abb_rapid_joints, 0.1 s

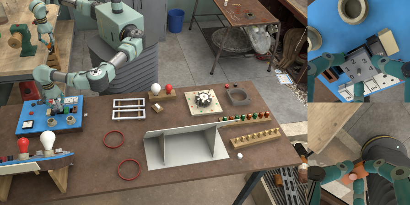R joints 103 62 -87 124 -119 121 37, 386 -295 999, 0 0 -100, -97 26 0, 22, tips 0 -18 146, 15 9 146, -18 10 146. L joints 90 29 -91 84 -125 110 -10, 555 162 901, -3 1 -100, 87 -50 -3, 49, tips 0 30 146, 29 -17 147, -29 -17 147. Torso joints 321. Base. Camera 701 1197 1903, -42 -53 -73, -79 62 1
T_ROB_R: MoveAbsJ [103.1,62.3,-87.3,124.5,-118.9,121.5,36.6], vmax, fine, tool0;
T_ROB_R: g_MoveTo 21.8;
T_ROB_R: Set_thumb [0.0,-18.1,146.4];
T_ROB_R: Set_index [15.3,9.1,145.8];
T_ROB_R: Set_middle [-18.0,10.3,145.8];
T_ROB_L: MoveAbsJ [90.0,29.4,-91.0,84.3,-124.7,110.0,-10.4], vmax, fine, tool0;
T_ROB_L: g_MoveTo 48.7;
T_ROB_L: Set_thumb [0.0,29.8,145.9];
T_ROB_L: Set_index [28.9,-17.1,146.6];
T_ROB_L: Set_middle [-29.2,-16.8,146.9];
Set_torso [321.4];
Set_base [0.0,0.0,0.0];

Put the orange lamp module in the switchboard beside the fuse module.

T_ROB_R: g_MoveTo 7.0;
T_ROB_R: Set_thumb [-1.0,-7.7,142.1];
T_ROB_R: Set_index [4.3,3.5,140.5];
T_ROB_R: Set_middle [-4.3,0.3,138.0];
T_ROB_L: MoveAbsJ [89.4,28.7,-91.3,83.6,-124.9,109.8,-10.3], vmax, fine, tool0;
T_ROB_L: g_MoveTo 33.7;
T_ROB_L: Set_thumb [0.0,20.0,142.9];
T_ROB_L: Set_index [14.4,-8.8,140.9];
T_ROB_L: Set_middle [-14.1,-8.7,141.8];
Set_base [0.0,-0.1,0.0];
